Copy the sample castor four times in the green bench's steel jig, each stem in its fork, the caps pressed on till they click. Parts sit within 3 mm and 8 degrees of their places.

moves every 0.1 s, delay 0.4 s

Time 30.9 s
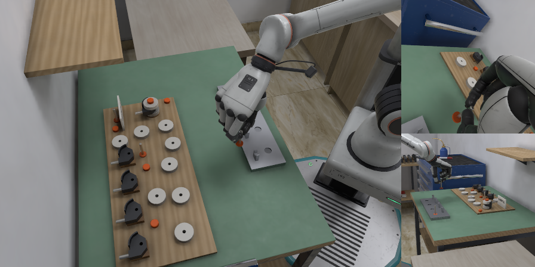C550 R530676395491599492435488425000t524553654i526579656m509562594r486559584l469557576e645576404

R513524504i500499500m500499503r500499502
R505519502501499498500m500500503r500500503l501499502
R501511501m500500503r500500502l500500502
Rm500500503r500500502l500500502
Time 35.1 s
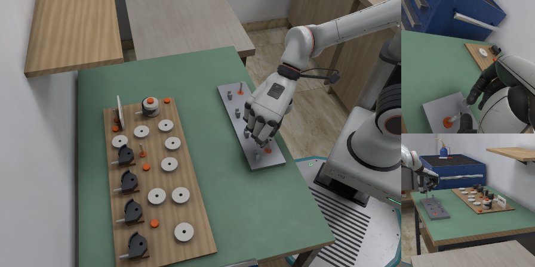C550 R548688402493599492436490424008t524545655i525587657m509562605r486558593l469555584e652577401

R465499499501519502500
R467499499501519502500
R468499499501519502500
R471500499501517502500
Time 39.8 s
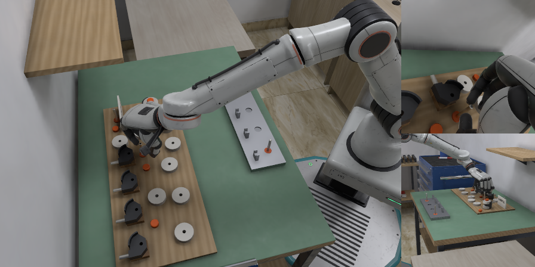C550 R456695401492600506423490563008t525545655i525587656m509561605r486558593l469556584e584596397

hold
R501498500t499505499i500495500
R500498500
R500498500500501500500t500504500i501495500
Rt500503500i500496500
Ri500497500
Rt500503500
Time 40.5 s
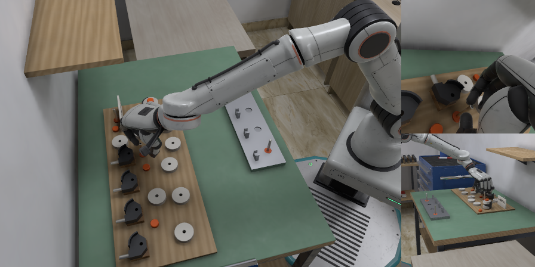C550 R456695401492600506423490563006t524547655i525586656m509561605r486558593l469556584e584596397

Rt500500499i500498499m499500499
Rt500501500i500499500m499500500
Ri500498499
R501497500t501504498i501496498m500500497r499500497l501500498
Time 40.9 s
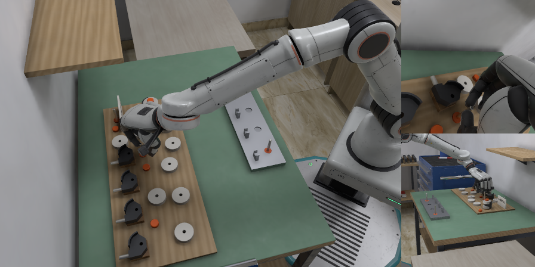C550 R456695401492600506424490564000t524552654i526581657m509561605r486558593l469556584e584596396

R501490500t501505498i501495498m500500495r499500496l501501496
R502480500500499500500t500502499i500498499r500500496
R507470502500496500500i500499500m500500495r500500496l501501496
R514463504500492500500m500500496r500501496l501501497
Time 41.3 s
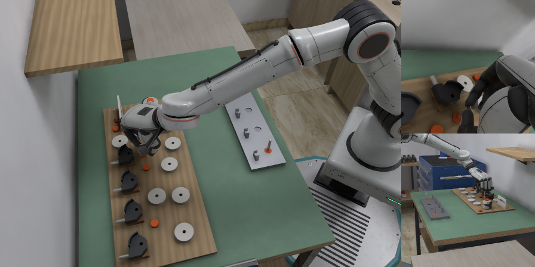C550 R456695401492600506424490564000t524553654i526580656m509561605r486558593l469556584e584596396

R528464508500488500500m500500496r500501496l500501497
R541471511500485500500t501503499i500498499m500501497r500501497l500501497
R549484513499483500500i500497499m500501497r500501497
R551494514499482499500
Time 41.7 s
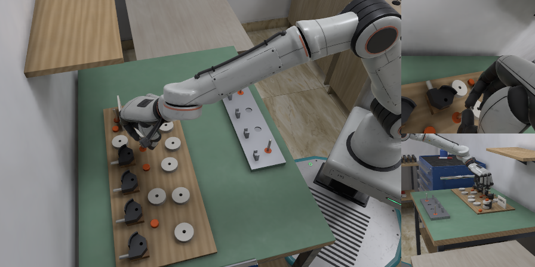C550 R457686402492599506421490560000t524553654i526579656m509562598r486558587l470557579e587593397

R550499514499482499500m500501498l500500499
R546499513499483499500
R539499511500485499500t500502500i500498499m500500501r499500501l501500501
R533500509500487499500t500501500i500499499m500499503r500500502l501499502
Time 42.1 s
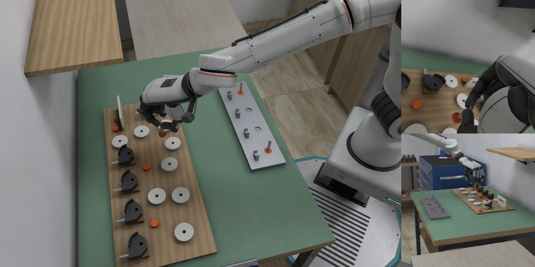C550 R475676406490599505409489540000t524554654i526579656m509562594r486559583l469558576e607582403

R530501508499488498500i500499500m500499504r500500503l501499503
R529500509499488498500t500501500i500499500m500499504r500499503l500499503
R528500509499489499500m500500504r500499503l500499503
R528500508499489499500i500499499m500500504r500499503
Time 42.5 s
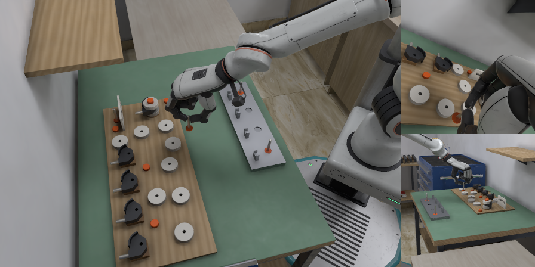C550 R493676411489599503402489516000t524553654i526579656m509563593r486559584l470558576e627577406

R530500508500488499500m500500504r500500503l501500502
R532500509500487499500t500500499l501500502
R535500509499486499500m500500502r500500502
R540500511499484498500t500501499
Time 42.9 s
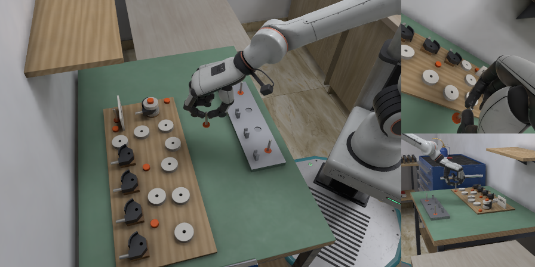C550 R506676414489599501401489499000t524553655i526579657m509562598r486558588l469556580e639576406

R546501513499482498500t500503499i500497499m500501499r500500499l500500499
R549504513499482498500t501504499i501496498m500500496r500500496l500501497
R549510513499483498500m500500495l501501496
R541519511499486498500m500500496r500500496l501501497
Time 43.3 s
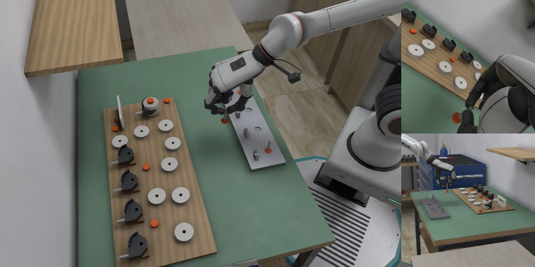C550 R521676417489599499403489479000t524553654i526579657m509561602r486558591l470556582e649577403

R529526508499489497500t500502499i500498499m500501496r500501496l500501497
R516527504500492497500
R507523502500496497500t500501500i500499500m500501500r499501500l501500500
R503513500m500500502r499500502l501499502
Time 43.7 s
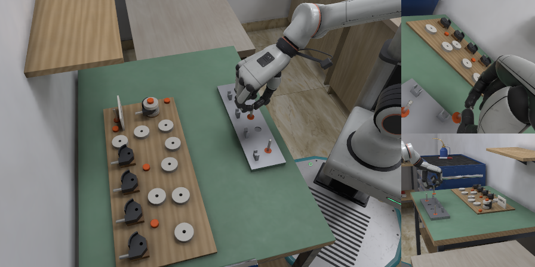C550 R541678423488599496412488455000t525554654i526578656m509561597r486558587l470557578e656578396

R501504500m500500503
R500500500500499499500m500499503r500500502l500499502
Rt500501499m499500503r500500503l500499502
Rm499500503l501499502
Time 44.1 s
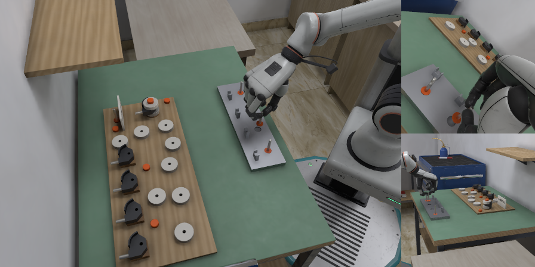C550 R548689424491599495416489447000t524554654i526579657m509563595r486559585l470558577e652577397

Ri500499500m500500503r500499503l501500502
Rt500501500m500500503l501500502
R500500499
R499501499t500500501i500499499m500500502r500500501l500500501
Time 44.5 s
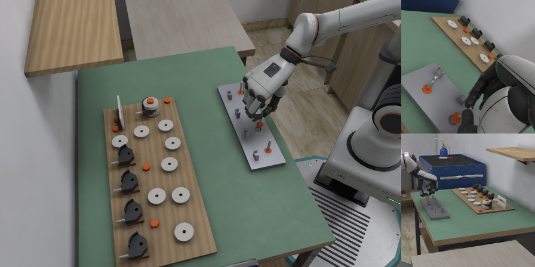C550 R548689424492600495416490446000t524553654i526579657m509562599r486558588l469556580e650577398

Rr500500501
Rt500500499l500500501
Rt500501499r500500501
hold
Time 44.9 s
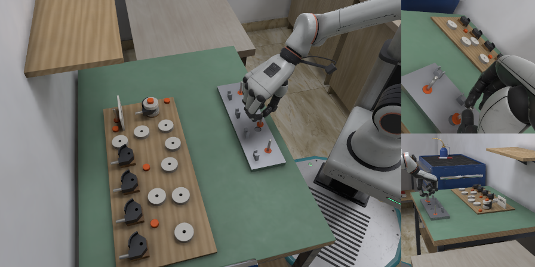C550 R548689424492600495416490446000t524553655i526579657m509562602r486557590l470556582e650577398

R500501500t500502499l501500500
R501505500i500498499m500500499r500500498l501500499
R501508500m500501497r500501497l501500498
R501508500r500501497l500501497
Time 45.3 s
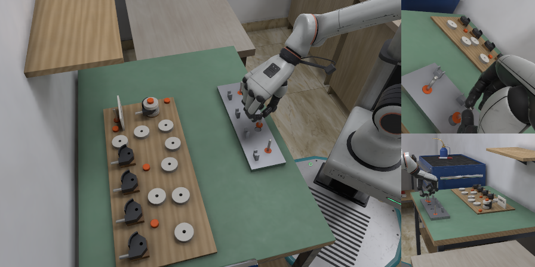C550 R547689424492600495416490446000t524553655i526579657m509561603r486557592l469556583e650577398

R500507500m500500498
R498507500r500500499
R497506500
R499503500
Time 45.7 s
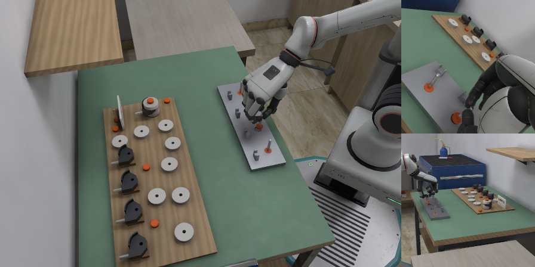C550 R548691424492600494416490446000t524553654i526579657m509562601r486558590l470556582e649577399

hold
R501501500
Rm500500499r500500499
Rl501500499
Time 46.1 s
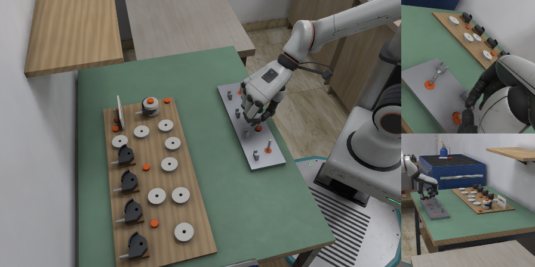C550 R547694424492600494416490446000t524553654i526579656m509562599r486558588l469557580e647577401

hold
R500499499
R500496499
R499495499
R498497499
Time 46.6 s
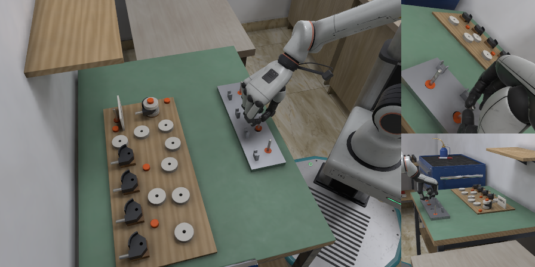C550 R547695424492600495416490446000t524554654i526578656m509562598r486558587l470557579e647577401

R498500498
R499501499
R500502499m500500501l500500501
R500502500t501501500r500500501
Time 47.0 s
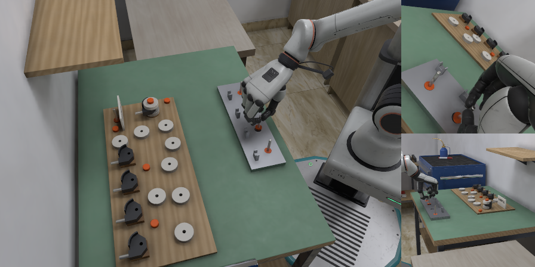C550 R547693424492600495416490446000t524554654i526578656m509562598r486558587l470557579e647577400

R500502500
R500503500i500499500
hold
Rm499500501r500500501l501499501
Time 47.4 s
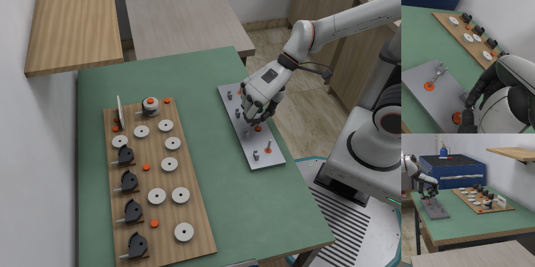C550 R547694424492600495416490446000t524554654i526579656m509562599r486558587l470557579e647577401

Rm499500502
Rt499500500i500499499r500500502l501500501
Rm500500502l500500501
R500501499l500500502
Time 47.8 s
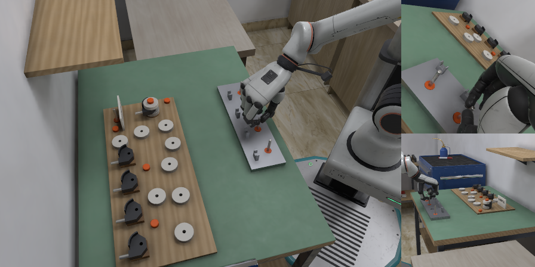C550 R547695424492600495416490446000t525553654i526579657m509562599r486558588l469557580e646576401

R500502499t501501500m500500502r499500501
Rm500501501l501500500
Rm500501499r500500499
R501500500r500500498l500500498
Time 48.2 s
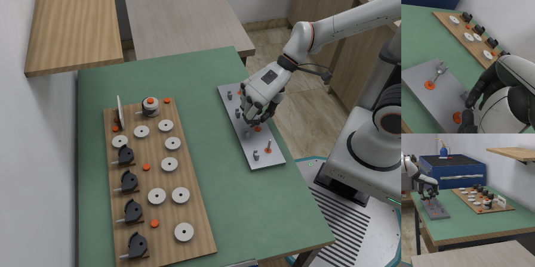C550 R547695424492600495416490446000t524553654i526579656m509561601r486558590l470556581e646576401

Rm500500498
R500500500
hold
Ri500501500m500500501r500500501l500500501
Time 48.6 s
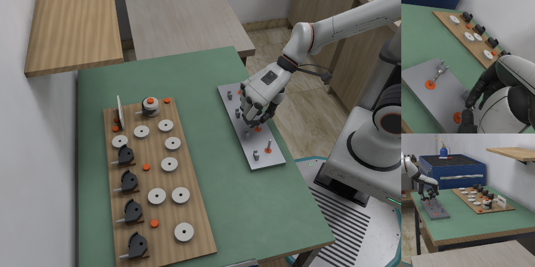C550 R547696424492600495416490446000t524553655i526579656m509562601r486558590l470556582e646576401

Rt500499500
Rt500498500i500502500
Rt500497500i500502500
Rt500496500i499504500l501500500
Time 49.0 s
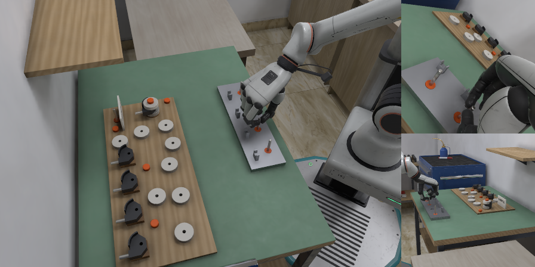C550 R547696424492600495416490446000t525553655i526579656m509562600r486557589l469556581e646576401

Rt500494500i499507500m500500502r500500502l501500501
Rm500500503r500500503l501500502
Rm500500503
Rm500500502r500500502l500499502
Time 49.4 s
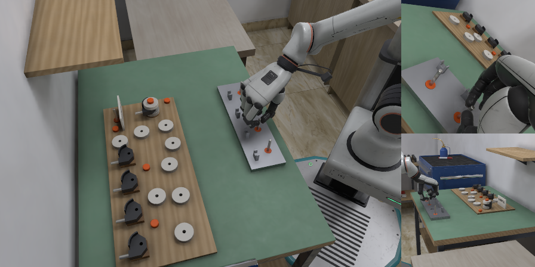C550 R547696424492600495416490446000t524551655i526581656m509562601r486557590l469556582e646576401

hold
Rm500500501
Rl501500500
hold
R500497500
R500489500
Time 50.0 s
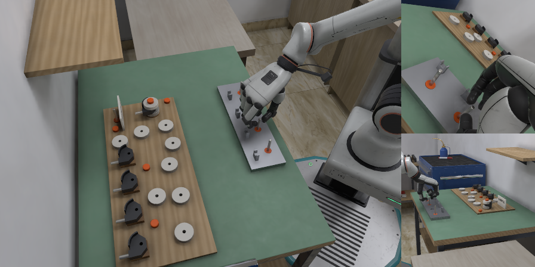C550 R547696424492600495416490446008t524545655i525588656m509562605r486557594l469555585e646576401

R496481500500502500500
R489475500500504501500
R479476501500507501500
R467484503500512501500
R460492504500516502500
R460497503500517503500
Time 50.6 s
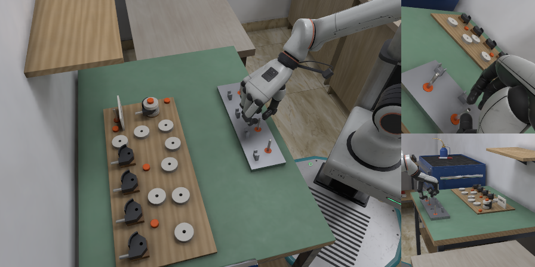C550 R546691424492600495416490447008t524545655i525588656m509562605r486557594l470555585e648577400

R463498503500517504500
R466499503501517504500
R466499502501517504500
R468500502501517503500
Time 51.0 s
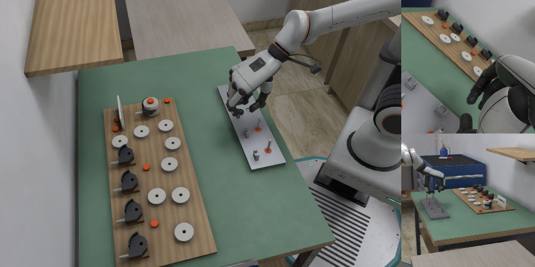C550 R535684425490599496409489459008t524545655i525588656m509562605r486557594l470555585e648577401

R472500502501515503500
R479499501501512502500
R484499500501509501500
R486499500502508501500
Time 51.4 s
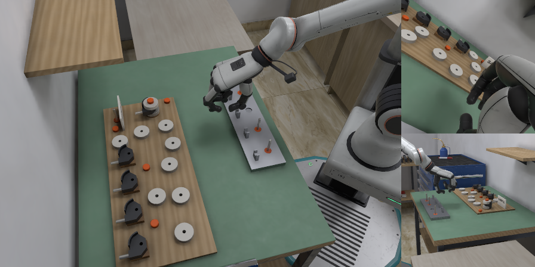C550 R517684427487599499402487486008t524545655i525588656m509562605r486557594l470555585e642576405

R486499500502508501500
R486499500501508501500
R487499500500507501500
R488500500500507500500
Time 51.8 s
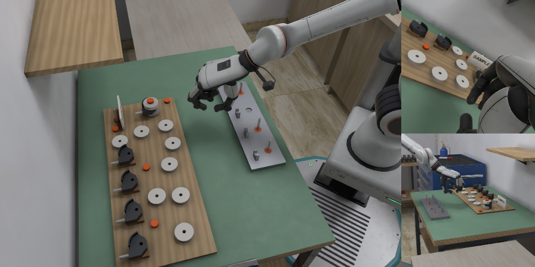C550 R507684429486599501401486505008t524545655i525588656m509562605r486557594l470555585e636576407

R488500500501507500500
R487500501501508502500
R487499501500508503500
R486499501500508503500
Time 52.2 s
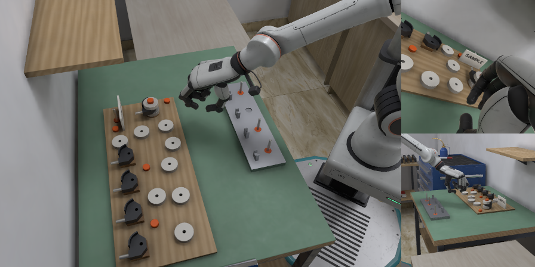C550 R501684429486599504402485516008t524545655i525588656m509562605r486557594l470555585e632576408

R486499501500508503500
R482499502500511504500
R477499502500514505500
R473499502500516504500
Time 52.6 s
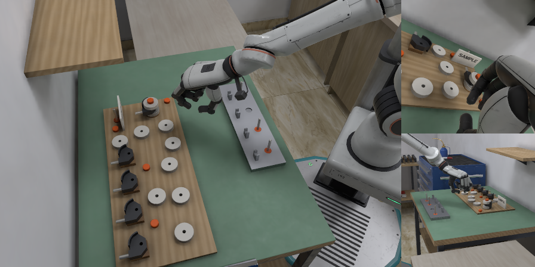C550 R495684430485599506405484527008t524545655i525588656m509562605r486557594l470555585e627577408

R471499502501517503500
R470499502501517503500
R470499502501517503500
R470499502501517503500
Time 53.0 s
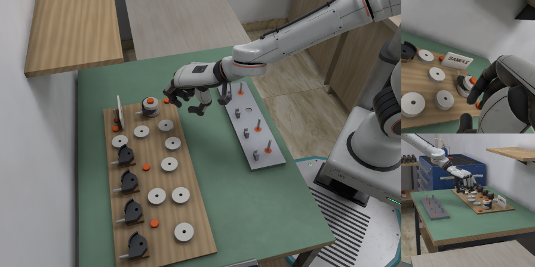C550 R487684431481598508412480543008t524545655i525588656m509562605r486557594l470555585e620578408

R469500502500517503500
R469500503500517502500
R468500503501517502500
R466500502501516502500
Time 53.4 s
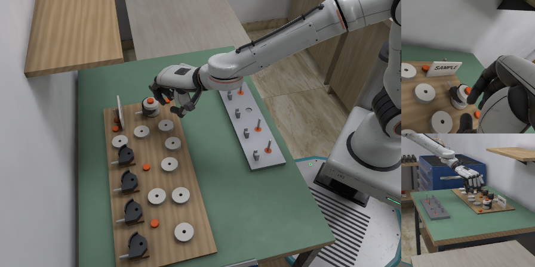C550 R474684432480597513426477563008t524545655i525588656m509562605r486557594l470555585e606582406

R465500502501516503500
R466500503501515503500
R469500502501513502500
R470501502500512502500
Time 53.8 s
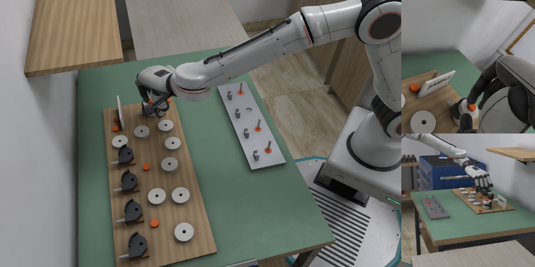C550 R459684434481597518446475580008t524545655i525588656m509562605r486557594l470555585e589591404

R473503502500510502500
R477505503501508503500
R480505503501507503500
R485508502500505501500
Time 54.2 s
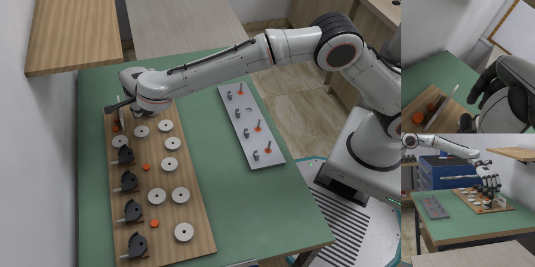C550 R445684436484596522466474590008t524545655i525588656m509562605r486557594l470555585e571607401

R491511501500503500500
R496506501
R499501501
hold
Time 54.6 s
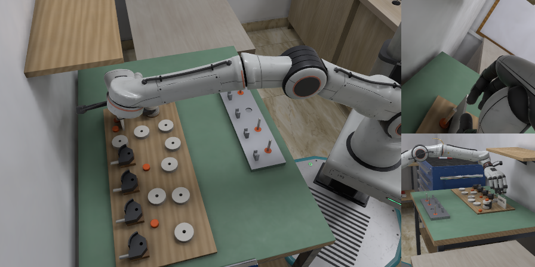C550 R434686437484596524480473594008t524545655i525588656m509562605r486557594l470555585e559628400

hold
hold
hold
R502498500
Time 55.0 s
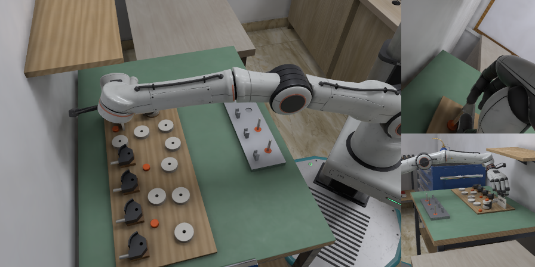C550 R431689437485596525483473595008t524545655i525588656m509562605r486557594l470555585e555638399

R503498500
hold
R502498501
hold
hold
